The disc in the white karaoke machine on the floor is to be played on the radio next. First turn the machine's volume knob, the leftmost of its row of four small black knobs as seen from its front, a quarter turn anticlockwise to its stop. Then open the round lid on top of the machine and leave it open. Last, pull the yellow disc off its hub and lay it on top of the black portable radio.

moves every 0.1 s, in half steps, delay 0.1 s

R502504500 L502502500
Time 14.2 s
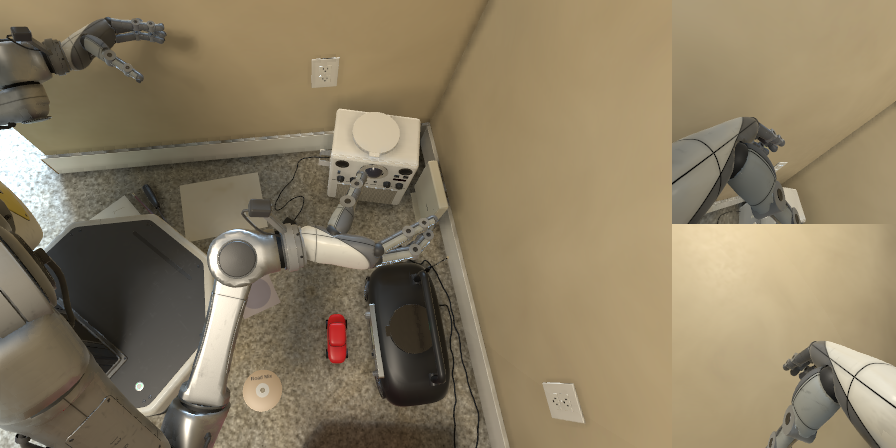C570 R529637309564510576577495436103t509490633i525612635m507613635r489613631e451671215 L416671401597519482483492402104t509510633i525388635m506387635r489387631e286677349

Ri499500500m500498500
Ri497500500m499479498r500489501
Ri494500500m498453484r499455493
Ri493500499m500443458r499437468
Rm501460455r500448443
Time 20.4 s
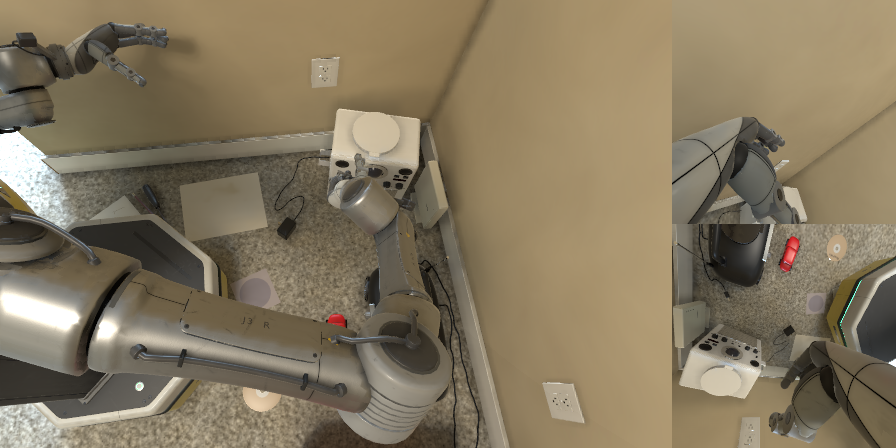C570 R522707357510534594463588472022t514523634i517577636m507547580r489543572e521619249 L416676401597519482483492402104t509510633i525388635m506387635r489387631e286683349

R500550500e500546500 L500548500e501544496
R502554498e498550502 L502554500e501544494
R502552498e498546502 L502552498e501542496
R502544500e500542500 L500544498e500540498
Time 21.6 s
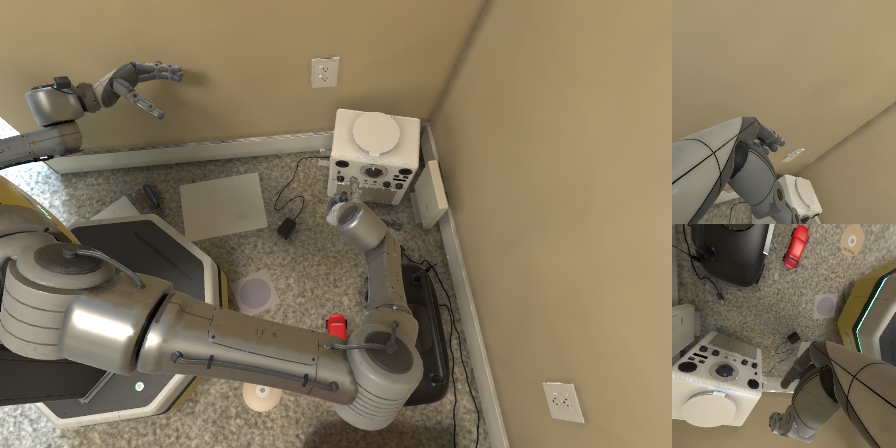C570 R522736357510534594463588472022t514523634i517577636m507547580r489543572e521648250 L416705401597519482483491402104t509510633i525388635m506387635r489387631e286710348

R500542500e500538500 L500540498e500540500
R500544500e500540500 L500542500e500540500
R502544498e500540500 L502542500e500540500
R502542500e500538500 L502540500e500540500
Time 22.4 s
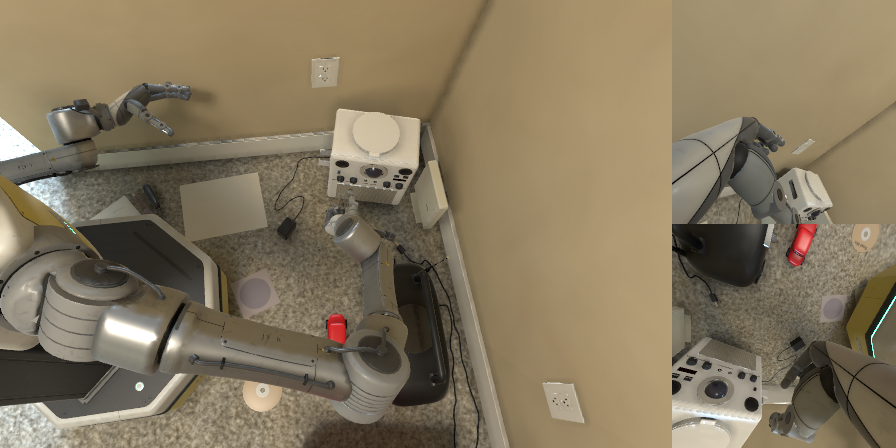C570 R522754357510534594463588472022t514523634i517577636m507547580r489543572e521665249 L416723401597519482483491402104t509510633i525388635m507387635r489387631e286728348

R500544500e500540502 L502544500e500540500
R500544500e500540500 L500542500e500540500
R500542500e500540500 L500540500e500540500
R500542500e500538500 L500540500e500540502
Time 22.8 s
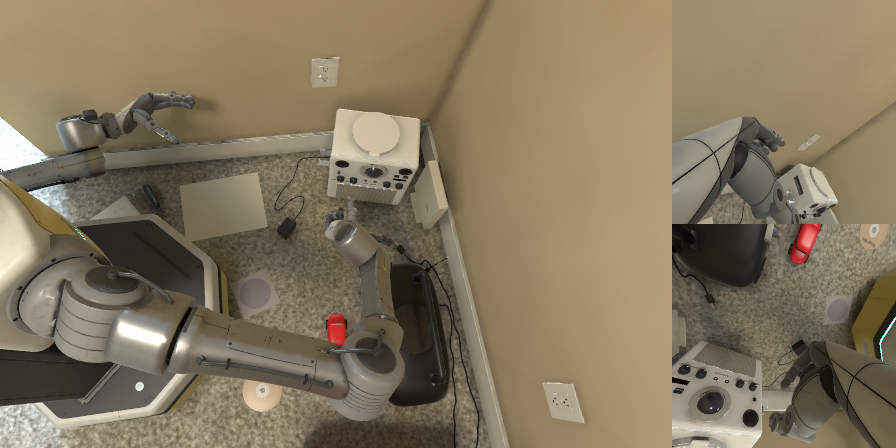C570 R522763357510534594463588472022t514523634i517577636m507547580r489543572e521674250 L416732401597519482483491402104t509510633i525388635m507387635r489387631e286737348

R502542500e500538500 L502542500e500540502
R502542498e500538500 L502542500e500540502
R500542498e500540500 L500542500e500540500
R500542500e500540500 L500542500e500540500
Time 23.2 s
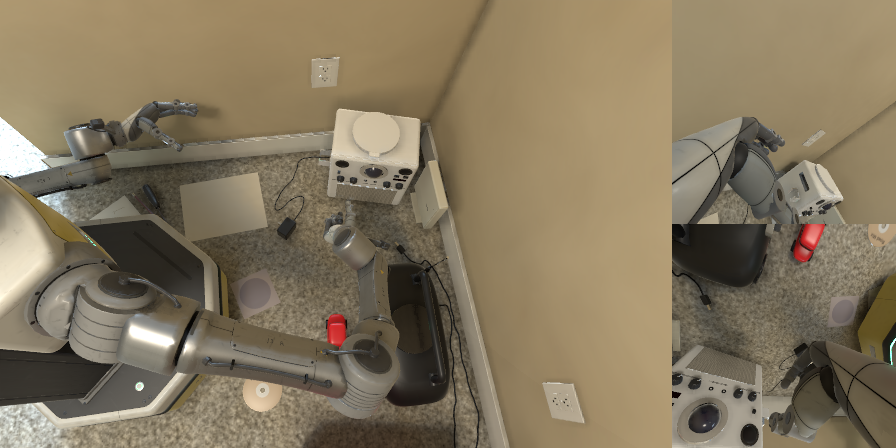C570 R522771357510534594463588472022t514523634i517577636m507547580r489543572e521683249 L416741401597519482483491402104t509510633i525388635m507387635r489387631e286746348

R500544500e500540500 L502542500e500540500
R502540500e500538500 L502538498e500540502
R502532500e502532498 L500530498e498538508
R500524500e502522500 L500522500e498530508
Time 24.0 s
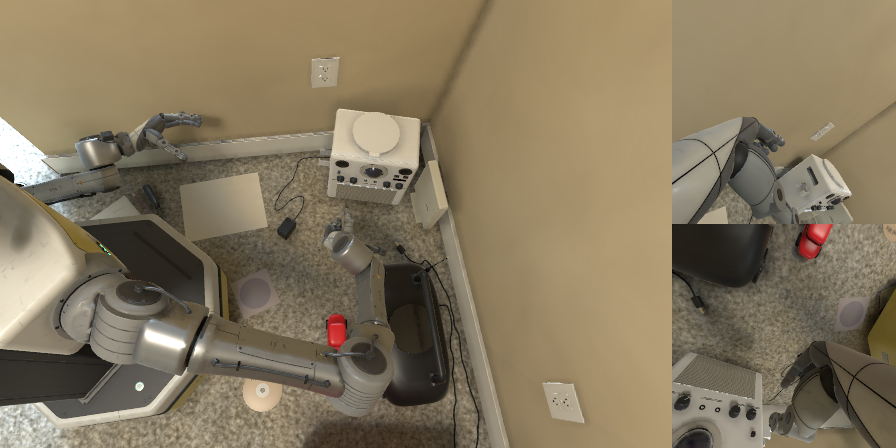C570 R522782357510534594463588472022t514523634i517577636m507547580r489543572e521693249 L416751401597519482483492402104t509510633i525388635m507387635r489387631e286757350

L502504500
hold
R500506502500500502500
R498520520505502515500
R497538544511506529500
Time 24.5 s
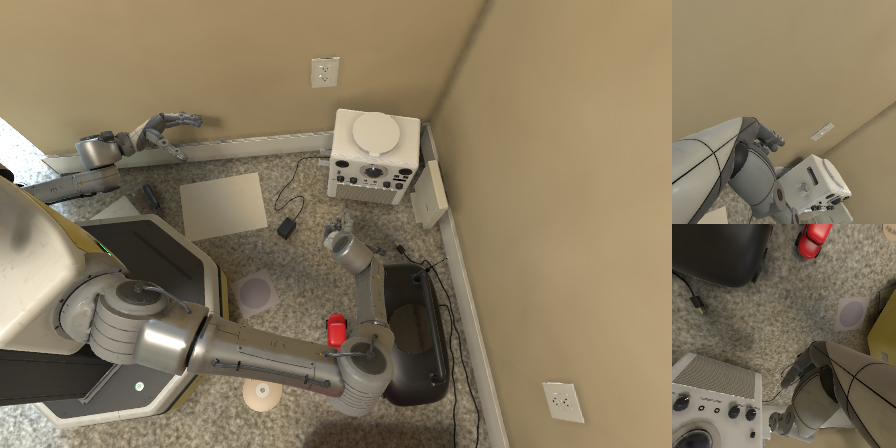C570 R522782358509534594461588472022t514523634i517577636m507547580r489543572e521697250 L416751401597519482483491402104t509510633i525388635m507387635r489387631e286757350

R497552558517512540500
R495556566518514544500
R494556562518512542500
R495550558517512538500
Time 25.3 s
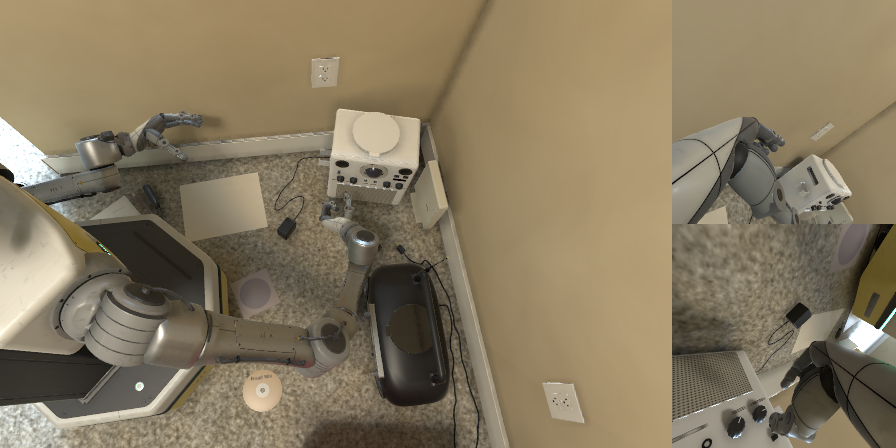C570 R519800381508518598418558496022t514523634i517577636m507547580r489543572e504734266 L416751401597519482483491402104t509510633i525388635m507387635r489387631e286757350

hold
hold
R504508521
R508510542
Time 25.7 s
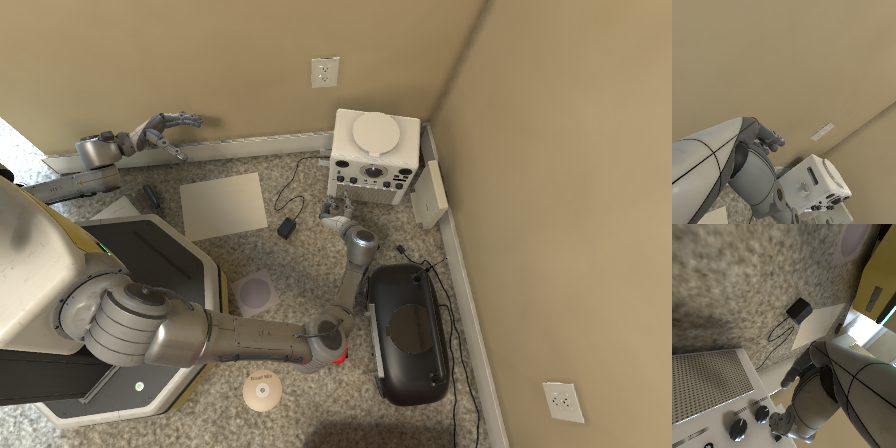C570 R520800382509517598419558497022t514523634i517577636m507547580r489543572e503734267 L416751401597519482483491402104t509510633i525388635m507387635r489387631e286757350

R508510551
R507510546500502500500
R505508538
R503506527
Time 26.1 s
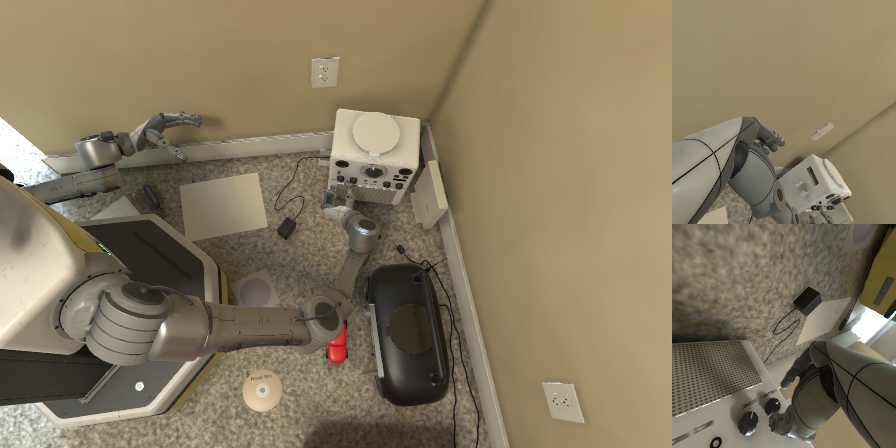C570 R521802392509517598418558498022t514523634i517577636m507547580r489543572e501736279 L416751401597519482483491402104t509510633i525388635m507387635r489387631e286757350

R502506513
hold
hold
hold
Rt500503501i499496500
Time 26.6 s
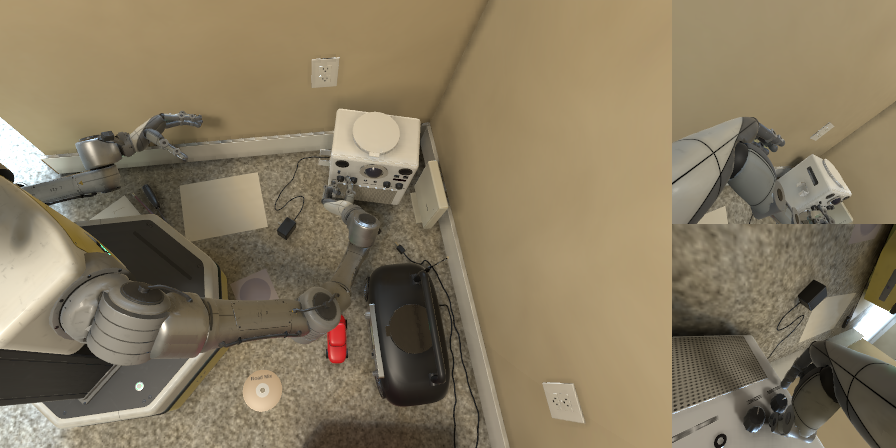C570 R521802395510517598419558498022t514524634i517577636m507547580r489543572e501736281 L416751401597519482483491402104t509510633i525388635m507387635r489387631e286757350

Rt501504501i500495500
Rt501505500i500494500
R500502502t501506500i500494500
Rt501505500i500494500
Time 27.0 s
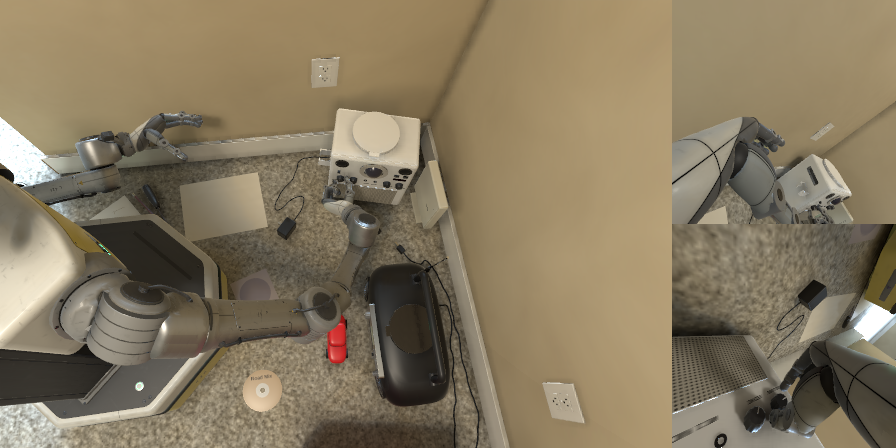C570 R521802395510517598419558498014t515529634i517571636m507547580r489543572e501736281 L416751401597519482483491402104t509510633i525388635m507387635r489387631e286757350

Rt501504500i500494500
Rt500499500i501494500
Rt501505498i501494498r500500499
Rt501511497i501490496m500500497r500500497
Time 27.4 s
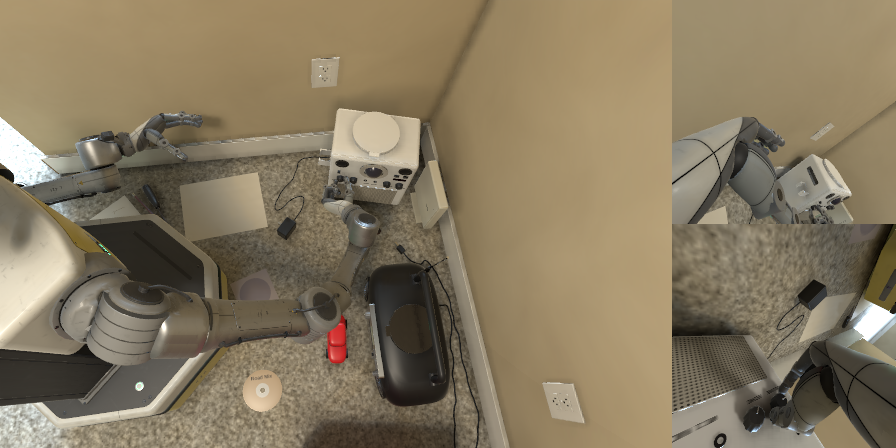C570 R521802395510517598419558498011t515530634i517567636m507547580r489543571e501736281 L416751401597519482483491402104t509510633i525388635m507387635r489387631e286757350

Rt502517496i502486495
R502504500499500494500t501515496m500500496r500500497
R502504500499498484500t501515496m500500497r500500497
R500504500500494469500t501514496m500500497r500500497
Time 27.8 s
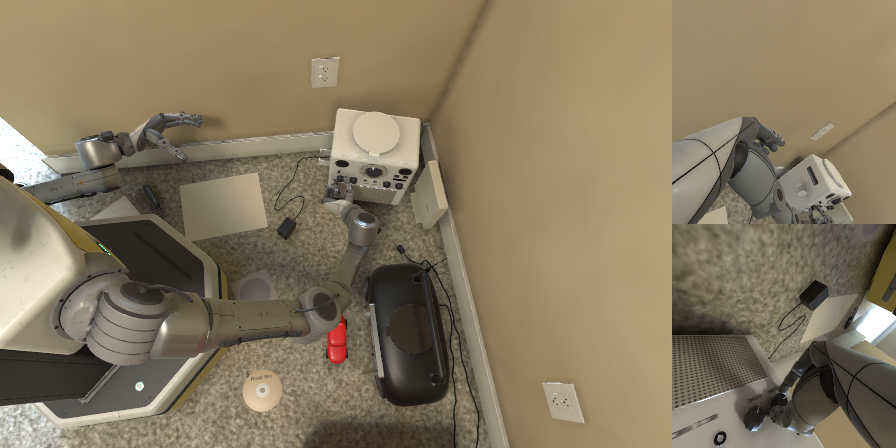C570 R521802395510517598422563497009t515532634i517567635m507547576r489544567e501736280 L416751401597519482483491402104t509510633i525388635m507387635r489387631e286757350

R500506500501492455500t501514496m500500497r500500497
R500506500503492444500t501514496m500500497r500501497
R500506500502492437500t501514496m500500497r500501497
R500506500502492435500t501514496m500500497r500501497
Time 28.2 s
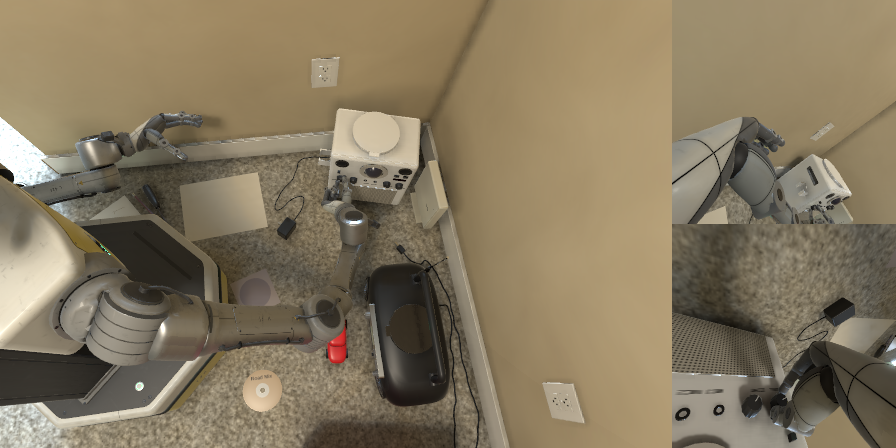C570 R522802395510511599454589495009t515531634i517566635m507547572r489544563e503734275 L416751401597519482483491402104t509510633i525388635m507387635r489387631e286757350

R500506500502494435500t501514497m500500497
R500506500500496435500t501514497m500500497r500501498
R498506502500496435500t501515496i502488496m500501498
R497506504502496435500t502516495m500501498r500502499e538432565
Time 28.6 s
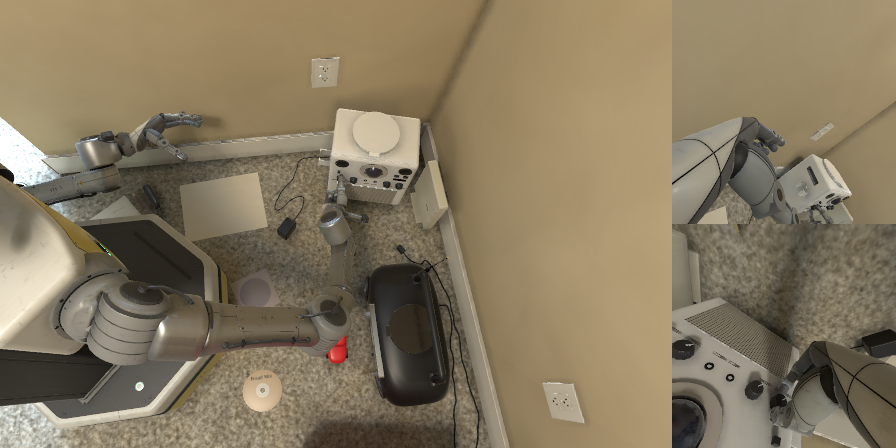C570 R521803395510505599503600495010t515530634i517565635m507548569r489545561e509727277 L416751401597519482483491402104t509510633i525388635m507387635r489387631e286757350

R500504502502498435500t502517495
R500504500498500436500t501515496
R500504500495500440500t501515496
R500504502494500446500t501515496
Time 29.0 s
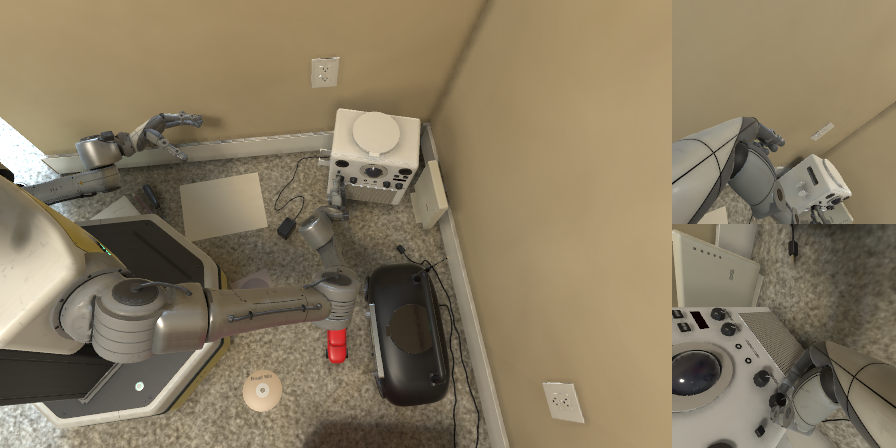C570 R522802395510500600549587496010t515531634i517566635m507548567r489547560e511721289 L416751401597519482483491402104t509510633i525388635m507387635r489387631e286757350

R500506502493502450500t501515496i502487496
R500506502496502458500t501515496
R500506502498500469500t502515496
R500506502498500481500t502514496
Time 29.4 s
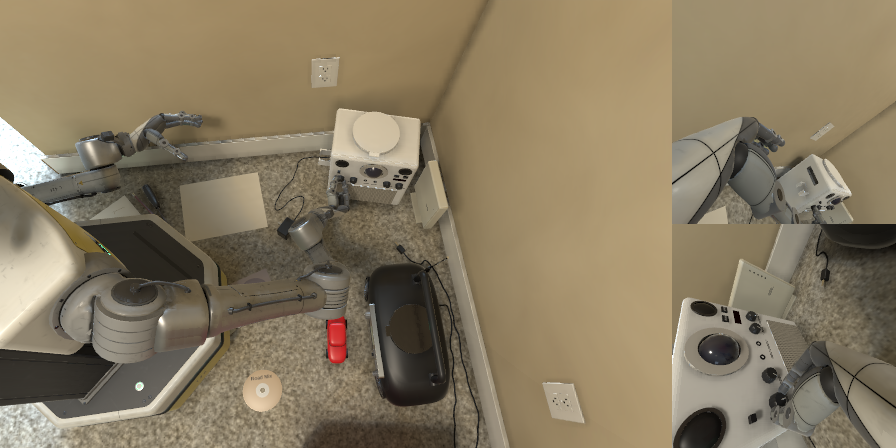C570 R522802395510500600574567493010t515531634i517566635m507548567r489547560e507724293 L416751401597519482483491402104t509510633i525388635m507387635r489387631e286757350

Rt501514496
Rt501514496
Rt501514496
R500506502500500500500t501514496
R500506502501500496500t501507498i501493498
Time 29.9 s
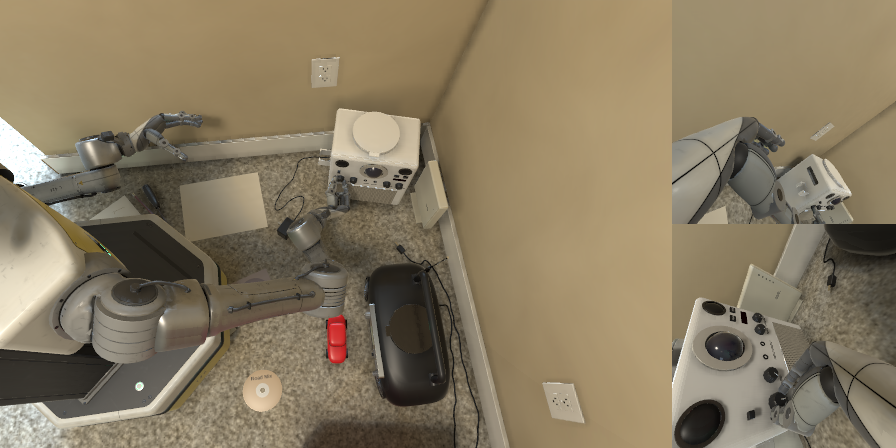C570 R522802395510500600576564492010t515531634i517566635m507548567r489547560e507725293 L416751401597519482483491402104t509510633i525388635m507387635r489387631e286757350

R500504502500500492500t500499500i500499500
R500504502498500489500i500501500
R500504502498500487500
R502504502498500487500t500499500i500501500
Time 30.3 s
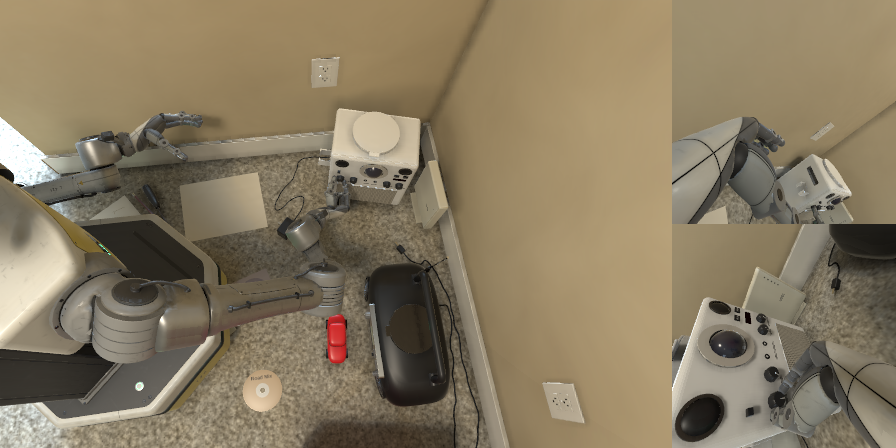C570 R521803395510500600581558492012t515530634i517568635m507548567r489547560e505726294 L416751401597519482483491402104t509510633i525388635m507387635r489387631e286757350

R502502500500502492500
R501502496t499495500i500505500m500500501
R500504490500500500500t499493500i500509500m500500502r500498505
R499502475t499495500m500499508
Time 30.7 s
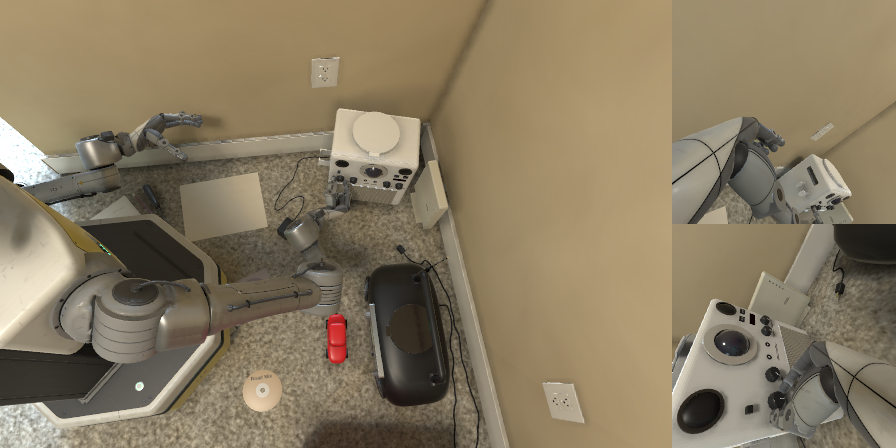C570 R521803394510500599583555491019t514525634i517573635m507548568r489546561e505727294 L416751401597519482483491402104t509510633i525388635m507387635r489387631e286757350

R496502456t500499500m500500506r500499506
R494500446m500500507r500499506
R495494444m500499506r500499505
R498492459
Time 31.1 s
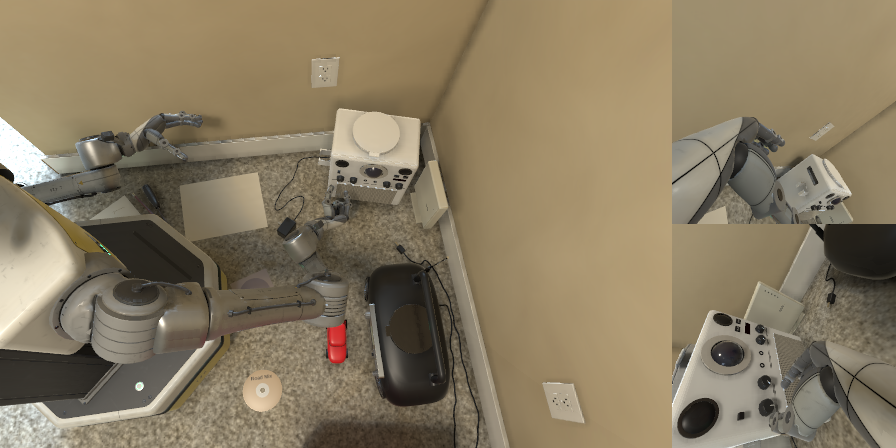C570 R520802383510501599583555491022t514524634i517578636m507547578r489544570e508725286 L416751401597519482483491402104t509510633i525388635m507387635r489387631e286757350

R500498482m500500502r500499502
Rm500500501
hold
hold
R515472497486496489500t500497500i500503500
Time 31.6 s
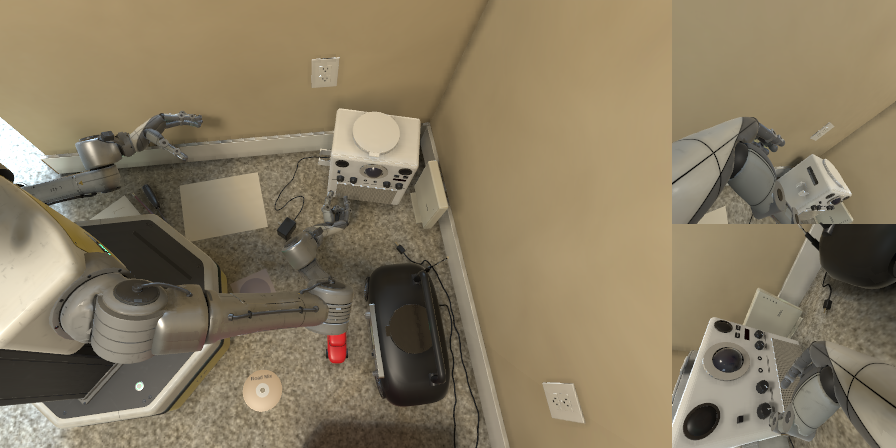C570 R520801381510500599583555491022t514524634i517578636m507547580r489543571e509724284 L416751401597519482483491402104t509510633i525388635m507387635r489387631e286757350

R532440494469492480500e547420491
R544418494460488474500e555394490
R546410495457486471500e551384492
R548406495455486471500e544378496
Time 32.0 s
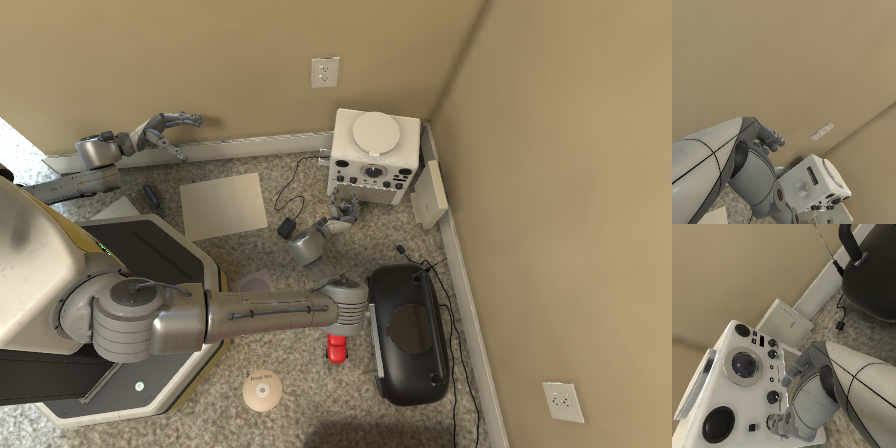C570 R527788380506523597591538486026t514521634i517581636m507547580r489543571e520704282 L416751401597519482483491402104t509510633i525388635m506387635r489387631e286757349

R547408497455488471500e533380498
R544414496459488472500e522390502
R539420497462488474500
R533432498466490477500
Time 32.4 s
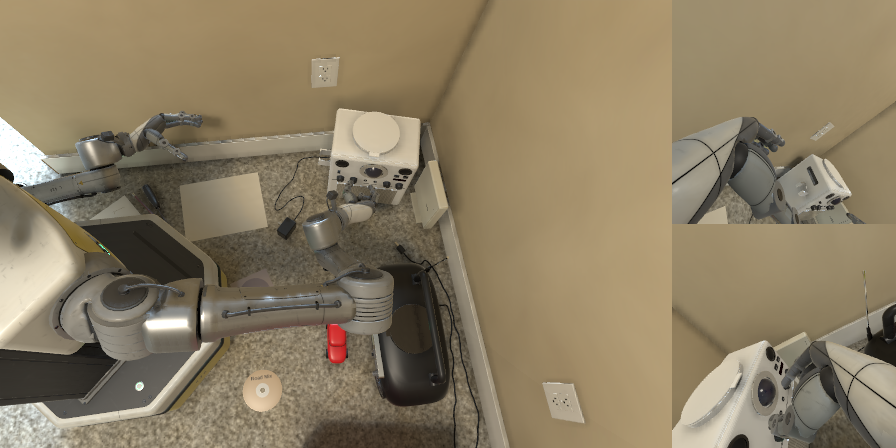C570 R537769378505552585598513486026t514521634i517581636m507547580r489543571e525679282 L416751401597519482483491402104t509510633i525388635m507387635r489387631e286757349

R527448499473494482500
R516472499485498491500
hold
hold
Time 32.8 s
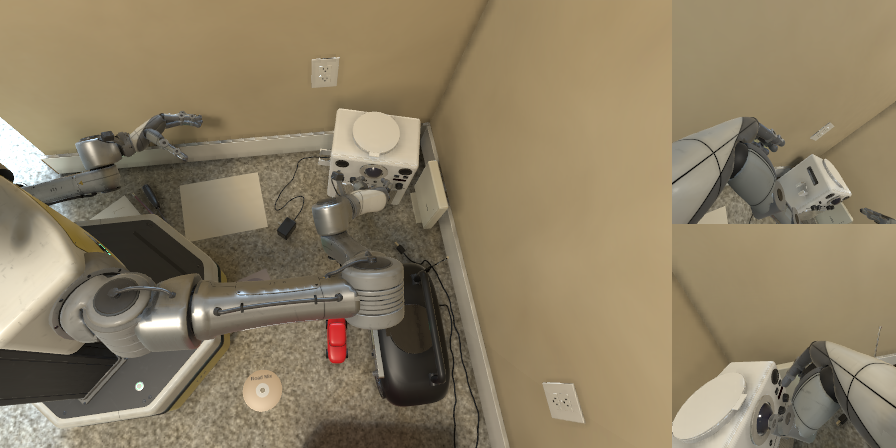C570 R541760377508565576599501489026t514521634i517581636m507547580r489543571e526670282 L416751401597519482483491402104t509510633i525388635m507387635r489387631e286757349

hold
R503506527
R508512553
R510514565
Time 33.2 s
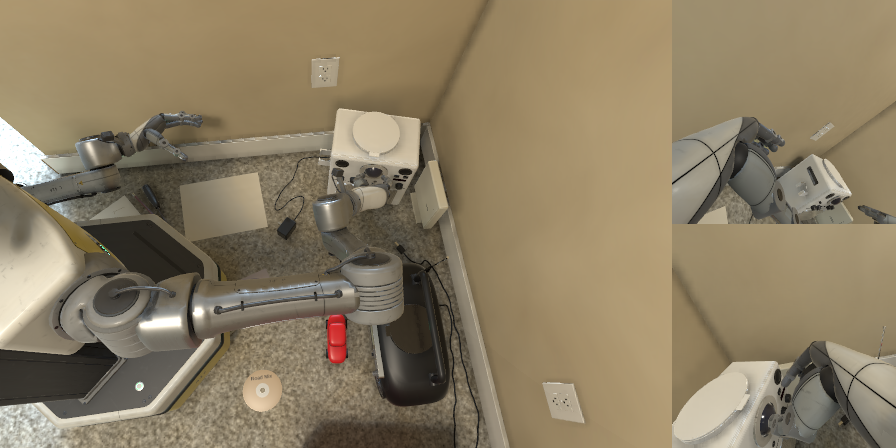C570 R542761383508564576599501489026t514521634i517581636m507547580r489543571e525671287 L416751401597519482483491402104t509510633i525388635m507387635r489387631e286757349

R509514567
R507518560
R507524548
R505524536
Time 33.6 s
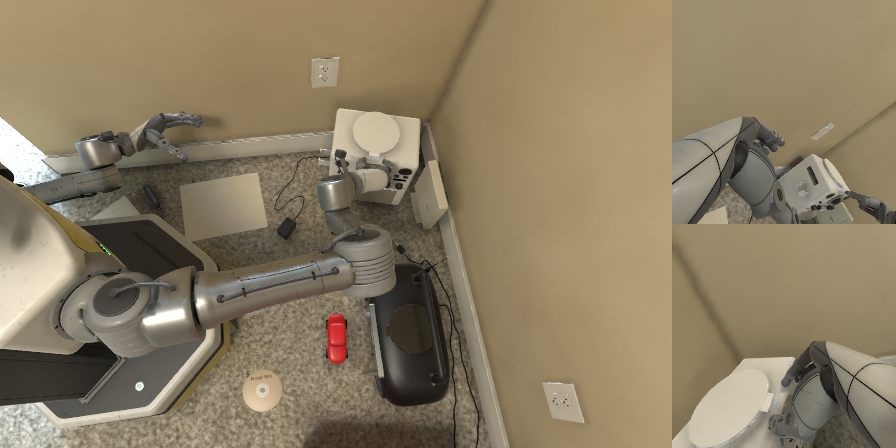C570 R544765396508564576599501489026t514521634i517581636m507547580r489543571e522676298 L416751401597519482483491402104t509510633i525388635m507387635r489387631e286757350

R503520525
R502512513
hold
Rt500499500
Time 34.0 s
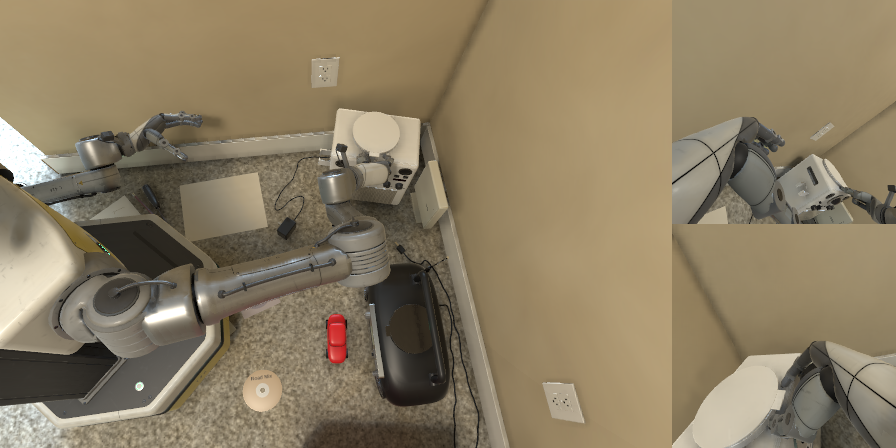C570 R544767400508564576599501489026t514521634i517581636m507547580r489543571e521678301 L416751401597519482483491402104t509510633i525388635m507387635r489387631e286757349

hold
Rt500502500i499498500
Rt501504500i500495500
Ri500495500
Rt501504500i500494500
Rt501504500i500494500
